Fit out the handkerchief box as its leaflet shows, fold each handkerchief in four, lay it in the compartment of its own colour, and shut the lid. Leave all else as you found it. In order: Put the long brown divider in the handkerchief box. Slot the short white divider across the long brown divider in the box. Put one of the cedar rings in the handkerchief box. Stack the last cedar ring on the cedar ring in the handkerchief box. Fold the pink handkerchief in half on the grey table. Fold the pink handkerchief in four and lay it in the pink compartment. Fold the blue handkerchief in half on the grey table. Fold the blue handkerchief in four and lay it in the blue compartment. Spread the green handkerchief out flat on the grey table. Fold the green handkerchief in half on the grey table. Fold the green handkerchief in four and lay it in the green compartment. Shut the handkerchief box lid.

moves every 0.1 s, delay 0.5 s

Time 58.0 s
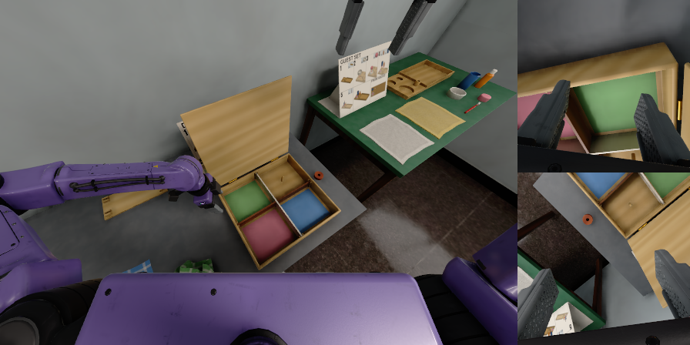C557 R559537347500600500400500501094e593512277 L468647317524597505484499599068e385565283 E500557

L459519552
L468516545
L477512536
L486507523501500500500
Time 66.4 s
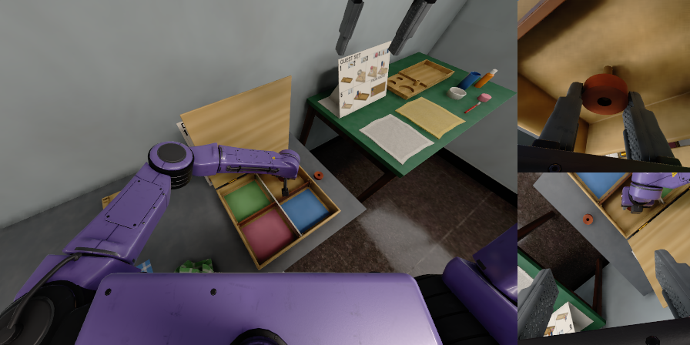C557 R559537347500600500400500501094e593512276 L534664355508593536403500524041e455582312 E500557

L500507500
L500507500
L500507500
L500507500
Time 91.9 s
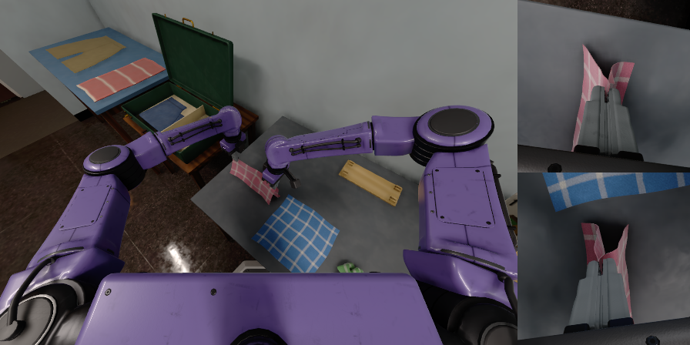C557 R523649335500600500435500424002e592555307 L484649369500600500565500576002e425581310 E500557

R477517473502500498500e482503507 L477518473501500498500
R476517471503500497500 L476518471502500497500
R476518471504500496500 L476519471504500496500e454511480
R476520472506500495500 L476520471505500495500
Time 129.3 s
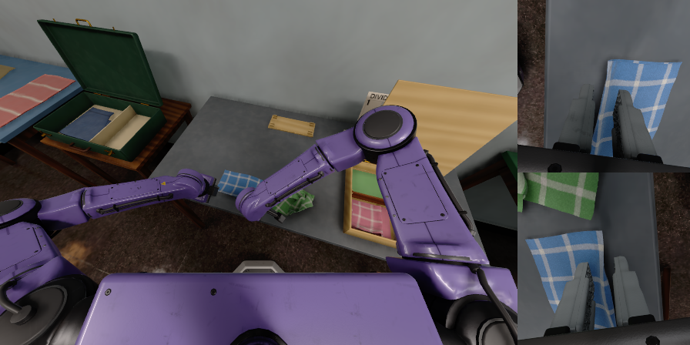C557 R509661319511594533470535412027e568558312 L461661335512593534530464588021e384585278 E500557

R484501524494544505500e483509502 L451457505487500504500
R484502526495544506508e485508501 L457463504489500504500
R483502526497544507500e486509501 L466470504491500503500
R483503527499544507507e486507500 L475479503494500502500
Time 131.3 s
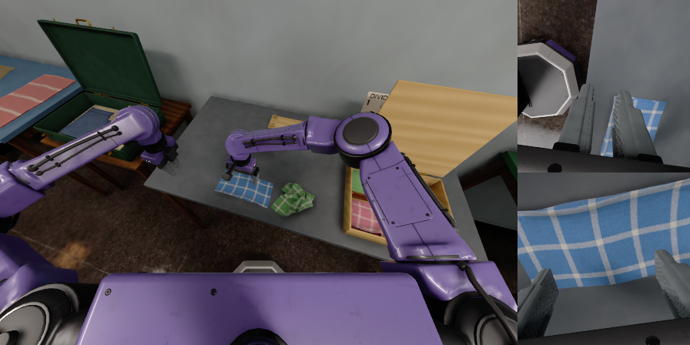C557 R491655346500600500405500532094e558562312 L432628339500600500532500595021e379571273 E500557

R500528500500500501500
R500517500
R501509500
hold
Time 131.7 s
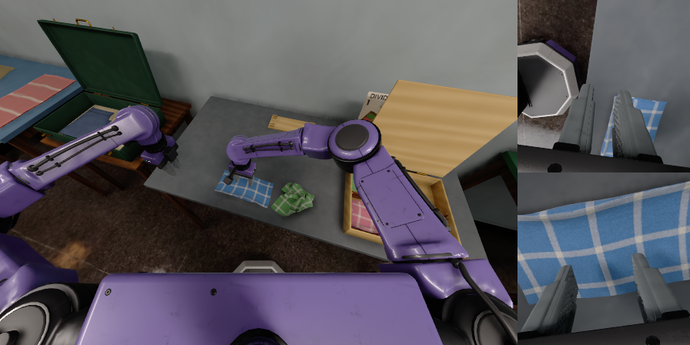C557 R491664346500600500405500532053e556568312 L432628339500600500532500595021e379571273 E500557

hold
hold
R500503500
R500503499500500500490
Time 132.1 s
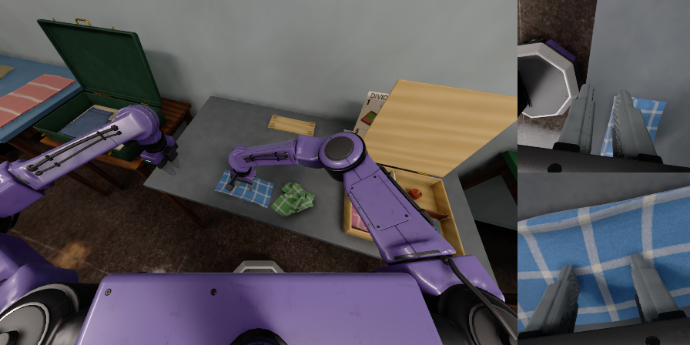C557 R491674346500600500406500533051e554575311 L432627339500600500532500595021e379571273 E500557

R500503499500500500490
R500503498500500500490
R500503499500500500490
R500503500500500500490
R500503499500500500490
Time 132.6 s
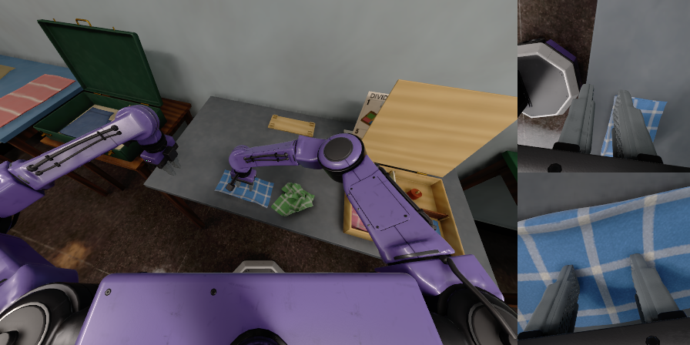C557 R491674346500600500406500533051e554575312 L432627339500600500532500595021e379571273 E500557

R500503499500500500490
R500503499500500500490
R500503500500500500490
R500503500500500500490
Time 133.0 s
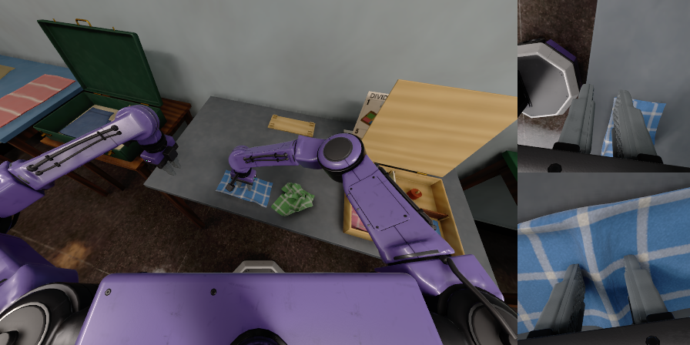C557 R491674346500600500406500533032e554575312 L432627339500600500532500595021e379571273 E500557

R500503499500500500494
R500503499500500500494
R500503499500500500495
R500503499499500500495
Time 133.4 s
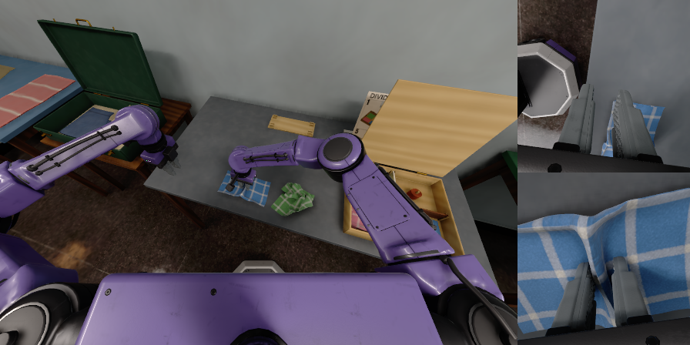C557 R491674346500600501406500533013e554575312 L432627339500600500532500595021e379571273 E500557

hold
hold
hold
R500494499
R500484499
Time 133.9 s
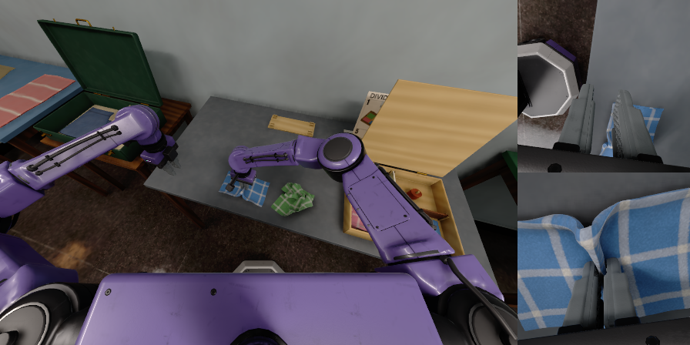C557 R491674346500600501406500533009e554575312 L432627339500600500532500595021e379571273 E500557

R500469500
R500458500500499500500e512472502
R500451499e512471502
R501449499
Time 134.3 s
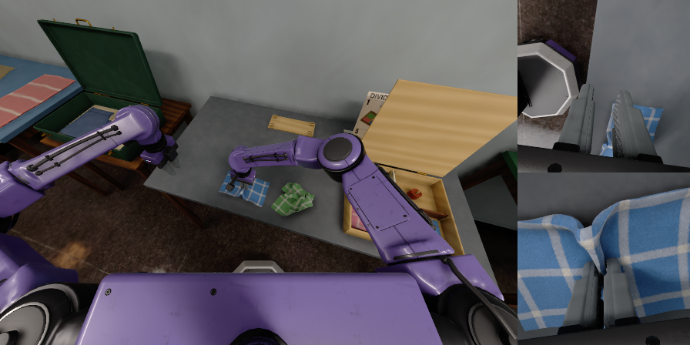C557 R491674346500600500406500533009e553575312 L432627339500600500532500595021e379571273 E500557

R501445500
R500442500
R500440500e511466496
R500441499e510469495
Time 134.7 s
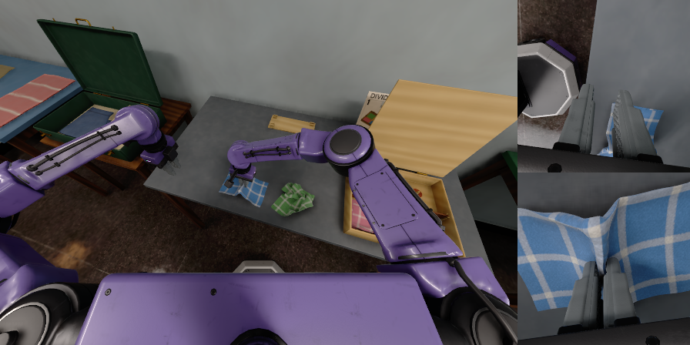C557 R491666346500600500406500533009e555570312 L432628339500600500532500595021e379571273 E500557

R500449499e509475495
R501459500
R500475500
hold
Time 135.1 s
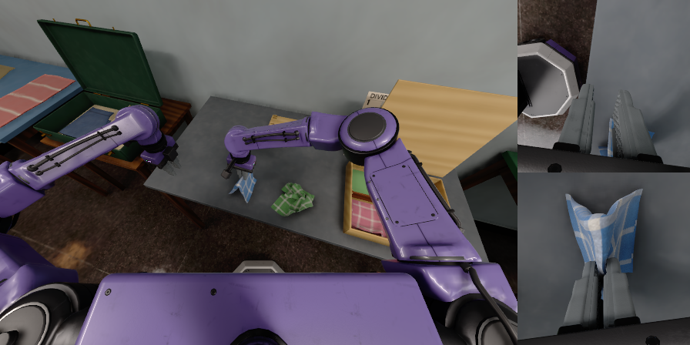C557 R491649346500600500405500532009e559559312 L432627339500600500532500595021e379571273 E500557

hold
hold
hold
hold
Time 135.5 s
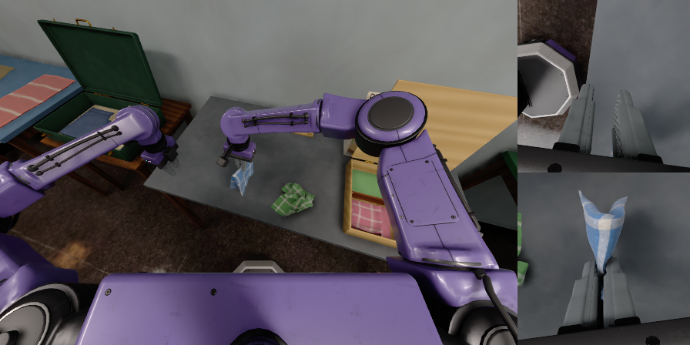C557 R491633346500600500405500532009e562551310 L432627339500600500532500595021e379571273 E500557

hold
B500500499
B503500491
B509500475
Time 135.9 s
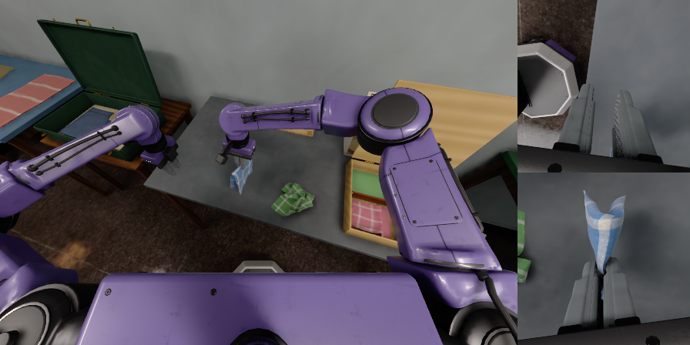C557 R491631346500600500405500532009e562549310 L432628339500600500532500595021e379571273 E500557

R502500501 L502500501 B516499455
B522499440
L504501504 B525498431
R503501502 B526498429
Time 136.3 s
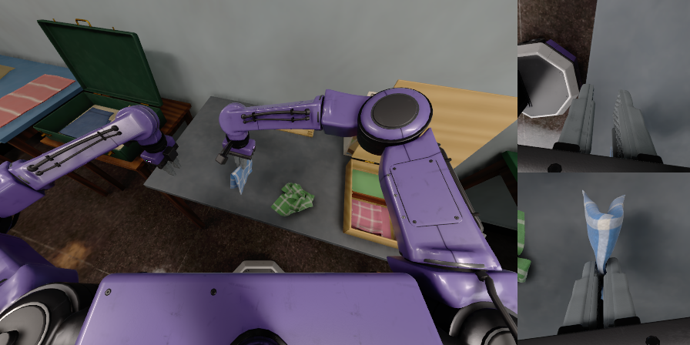C557 R491631346500600500405500532009e562549310 L432628339500600500532500595021e379571273 E500557

B525498431
B522499442
B516499456
R499499499 B509500473
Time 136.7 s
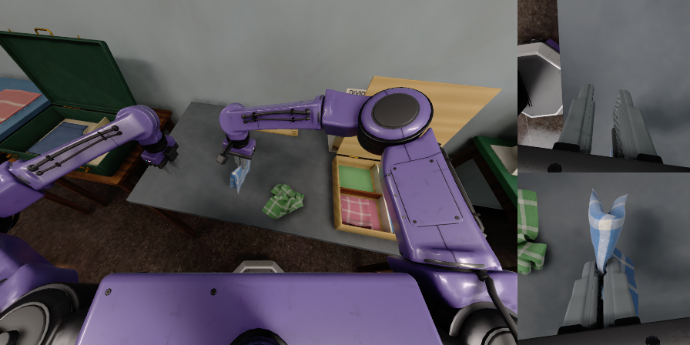C557 R492631346500600500405500532009e561549310 L432628339501600500532500595021e378571269 E500557

R498499498
R497498497 L498499496
L498499497
hold
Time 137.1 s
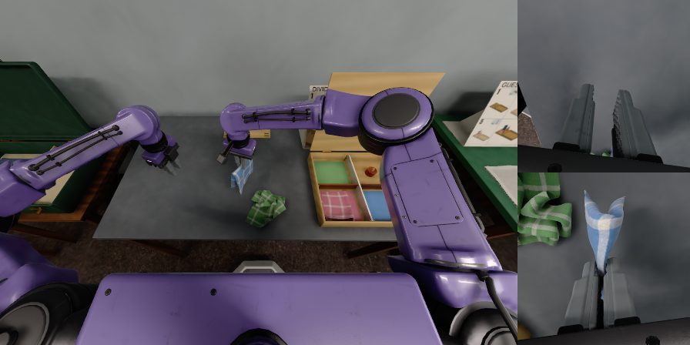C557 R491631346500600500405500532009e561549309 L432628339500600500532500595021e378571270 E500557

hold
hold
hold
hold
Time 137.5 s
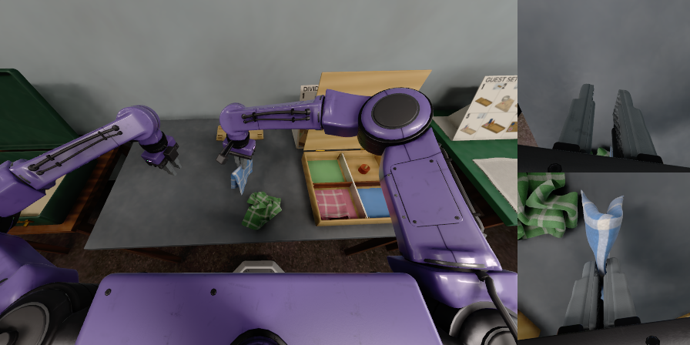C557 R491631346500600500405500532009e562549310 L432627339500600500532500595021e379571274 E500557

hold
hold
hold
hold
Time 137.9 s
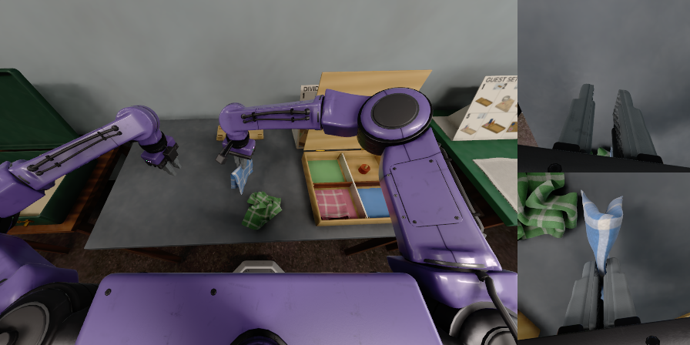C557 R491631346500600500405500532009e562549309 L432628339500600500532500595021e379571273 E500557

hold
hold
hold
hold
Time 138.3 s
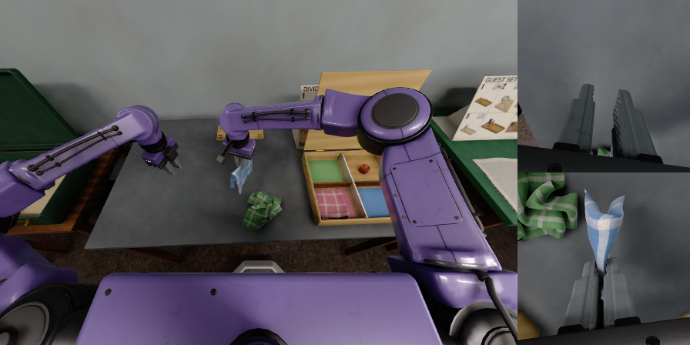C557 R491631346500600500405500532009e562549310 L432628339500600500532500595021e379571273 E500557

hold
hold
hold
hold
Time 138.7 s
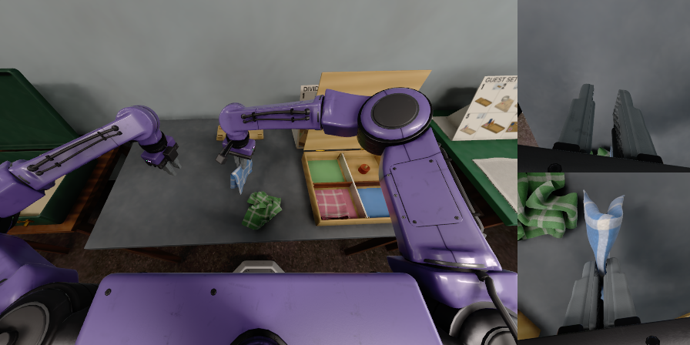C557 R491631346500600500405500532009e562549310 L432628339500600500532500595021e379571273 E500557

R510499497500498500500
R521498495500497501500
R538497492500494502500
R550496489500492502500e553491495
R558495486500491502500e561491491
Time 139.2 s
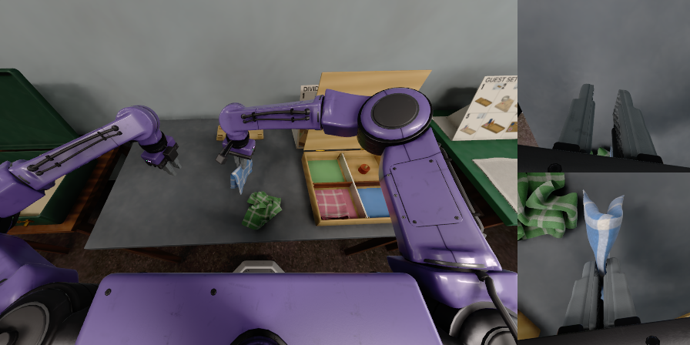C557 R491631346500600500405500532009e562549310 L432628339500600500532500595021e379571273 E500557

R562494484500491502500e564494487
R562494483500491502500e564494482
R563493483500491501500e563496477
R563494483500492501500e562499473
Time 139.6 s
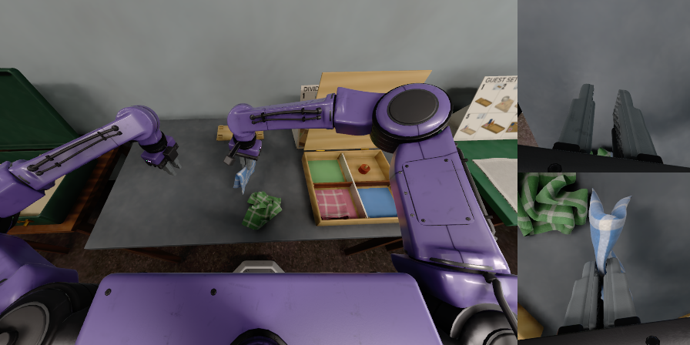C557 R498631344499600500404499529009e568547309 L432628339501600500532500595021e380571273 E500557

R564494483500492501500e560502469
R564495482500492501500e559505465
R564496482499493500500e556508462
R564497482499493500500e553511459
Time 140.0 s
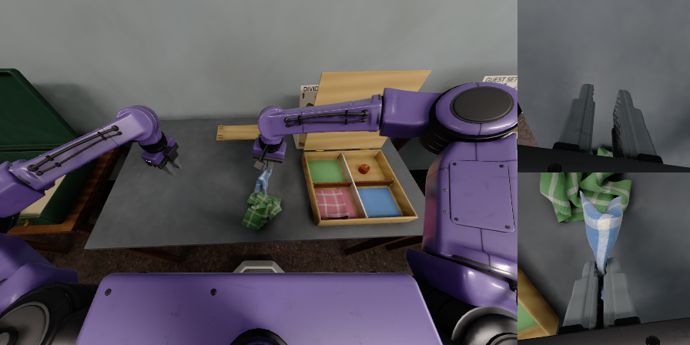C557 R516629340496600501402496519009e587544306 L432628339500600500532500595021e379571273 E500557

R564499483499494499500e550514456
R564501483499494500500e548518452
R564503484500495499500e544522450
R564506484500495499500e540526448
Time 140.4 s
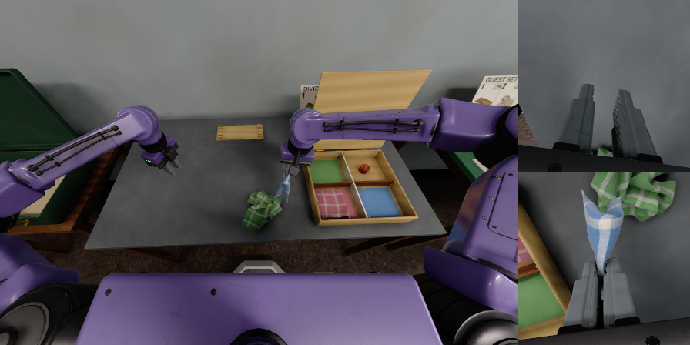C557 R536627334494600501401494511009e606544296 L432627339500600500532500595021e379571273 E500557

R564508485500495499500e535530447
R564512486499495499500
R562515488499496499500
R557518491499497500500
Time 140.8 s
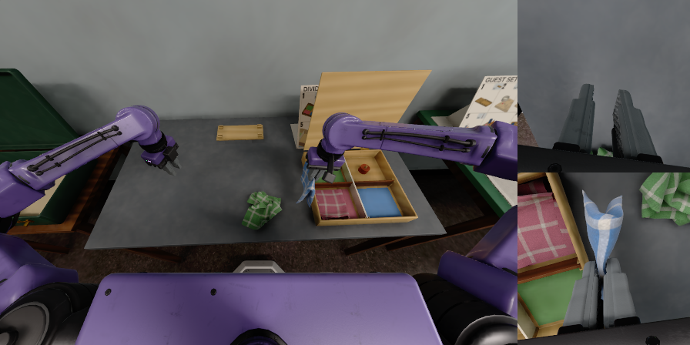C557 R556626329494600500400494504009e623548283 L432628339500600500532500595021e379571273 E500557

R551521494
R543521497499499501500
R534520499500499502500
R522514500
